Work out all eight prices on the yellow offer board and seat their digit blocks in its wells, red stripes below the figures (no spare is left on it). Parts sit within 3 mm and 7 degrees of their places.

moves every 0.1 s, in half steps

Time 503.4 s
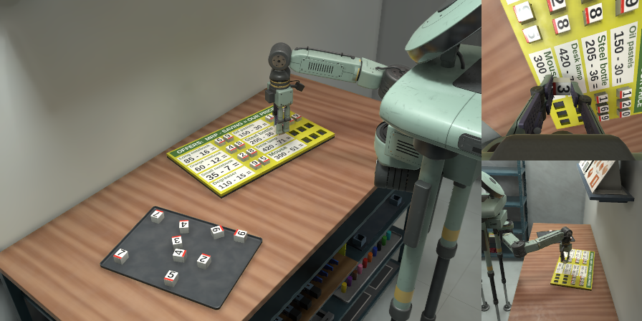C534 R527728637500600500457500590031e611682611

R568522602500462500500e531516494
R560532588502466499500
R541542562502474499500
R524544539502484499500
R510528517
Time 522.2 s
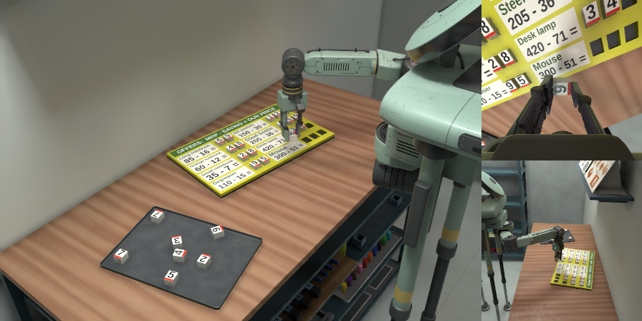C534 R535727625500600499598500518031e623670605

R553502624502592499500e510494494
R552506622502590499500e502498499
R552512622502590499500e493504504
R547522609502580499500e488510507
R538532593503568501500e485516510
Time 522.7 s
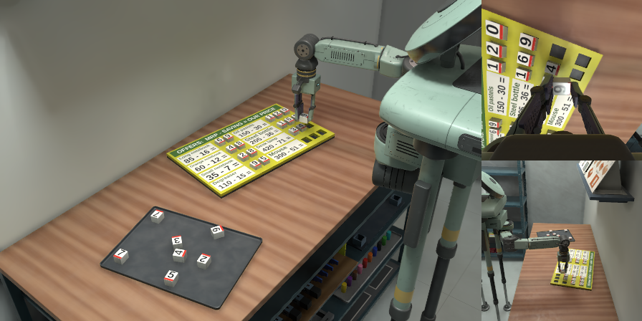C534 R550730657500600499581499441031e623670605

R526540568504548500500
R517544543502532499500
R505530518502514499500
R498512505
hold
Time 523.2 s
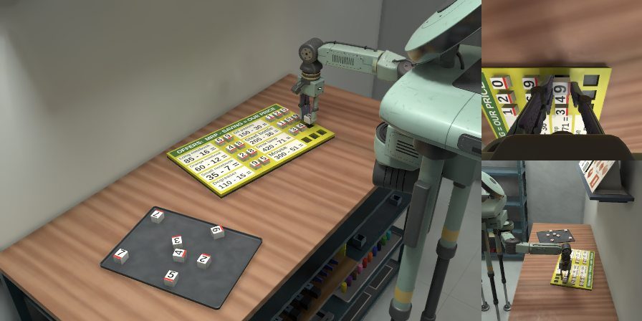C534 R554737667500600500563500422031e621674607

hold
hold
hold
R499504498
R499510498
R500512500
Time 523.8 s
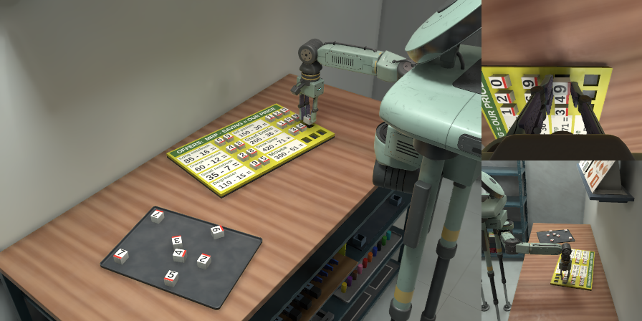C534 R554738667500600500563500422031e621675607

R500512500
R500510500
R500510500
R500510500
R500510500
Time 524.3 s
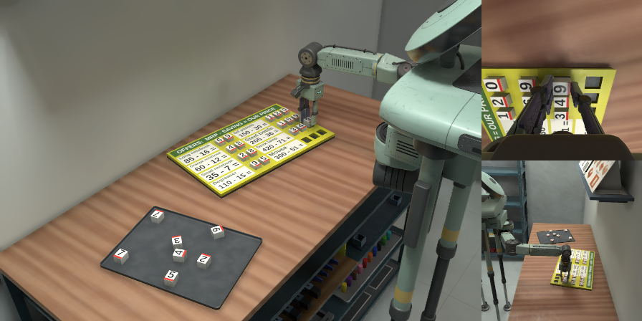C534 R554741667500600500563500422031e621676607

R500508500
R500508500
R500510500
R500510500
hold
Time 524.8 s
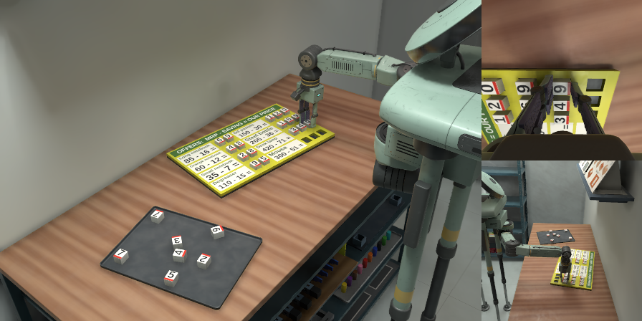C534 R554743667500600500563500422031e622678607

hold
R500502500498500501510
R500502500498500501509
R500502500500500500500
hold
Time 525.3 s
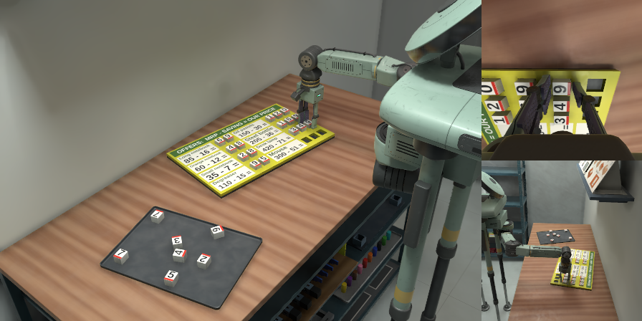C534 R554744667500600500563500422040e622678607

R500498500
R500484500
R499466498e496480497
R493450488500496500500e498466492
R484444472500490500500
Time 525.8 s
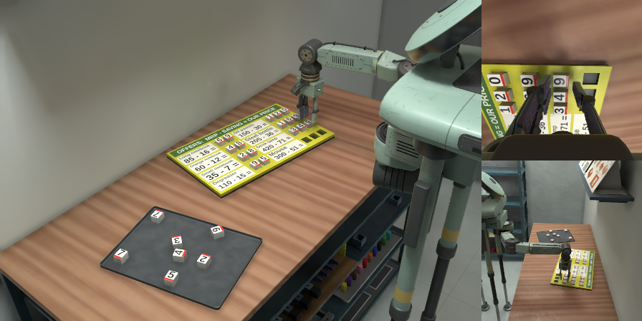C534 R553738666500600500564500423040e621674607

R470450446500480500500
R458464420500472500500
R447478401500464500500e507480492
R440486387500460500500e499480494
R436494380498458501500e490484499
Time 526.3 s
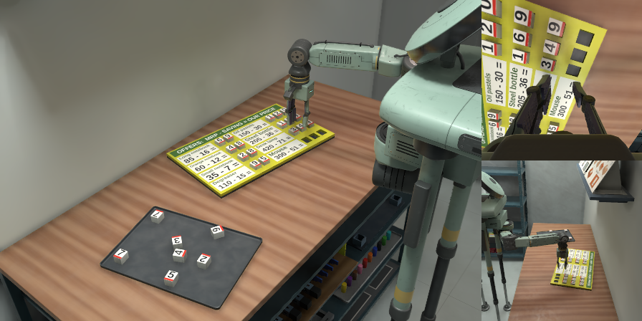C534 R540729641500600501584501446040e623668604

R435500378497458499500e481492503
R435500378497458499500e473494508
R435500378498458501500e465496510
R436500380498458501500e456494511
R434500377498456501500e443494513
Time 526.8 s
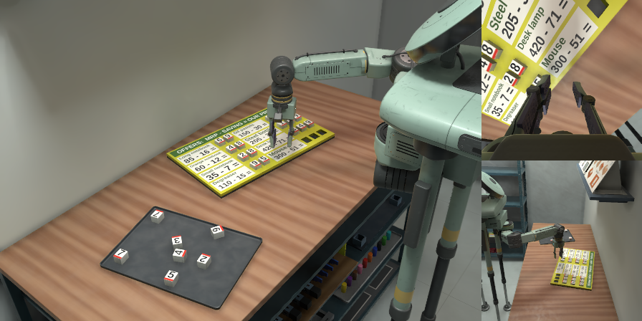C534 R523729609500600500598500481040e615665606

R435500378497456499500e430520523
R437500382498458501500e422532525
R435502378498458501500
R435500378500458500500
R438500379500458500500
